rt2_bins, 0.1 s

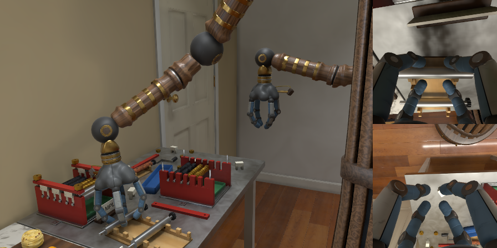R 464 -74 981, 0 -1 -100, 32 95 -1, 31, tips 0 -25 178, 26 0 179, 0 26 178, -26 0 179. L 405 618 800, -17 -6 -98, 90 -41 -13, 55, tips 0 37 179, 37 0 179, 0 -37 179, -37 0 179. Base. Camera -462 944 1309, 81 -54 -23, -56 -83 -3

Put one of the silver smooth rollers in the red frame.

0 128 128 128 128 128 128 214 128 128 128 128 128 128 128 128 128 128 128 128 128 128 128 128 128 128 183 128 128 128 128 128 128 128 128 128 128 128 128 128 128 128
